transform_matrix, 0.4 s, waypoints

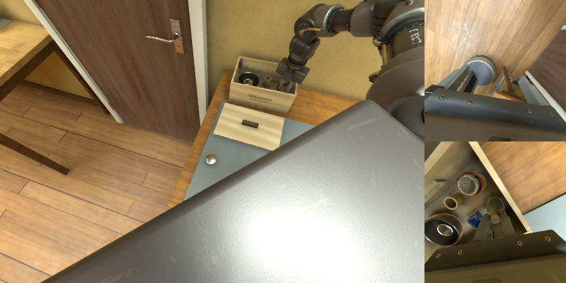R 473 -604 99, 0 0 -100, -93 -38 0, 23. L 412 370 318, 0 0 -100, 84 -54 0, 110. Base. Head -30 62. Camera 107 -33 739, 41 -23 -88, -50 -87 0
right matrix: 0.378 -0.926 0.002 0.473 -0.926 -0.378 -0.004 -0.604 0.005 0.000 -1.000 0.099; gripper: 0.023
left matrix: 0.541 0.841 -0.001 0.412 0.841 -0.541 0.000 0.370 -0.001 -0.001 -1.000 0.318; gripper: 0.110
base: 0.000 0.000 0.000
head: -0.522 1.082

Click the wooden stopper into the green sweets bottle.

right matrix: 0.378 -0.926 0.003 0.472 -0.926 -0.378 -0.006 -0.604 0.006 -0.001 -1.000 0.101; gripper: 0.000
left matrix: 0.541 0.841 -0.001 0.411 0.841 -0.541 -0.001 0.371 -0.001 0.000 -1.000 0.318
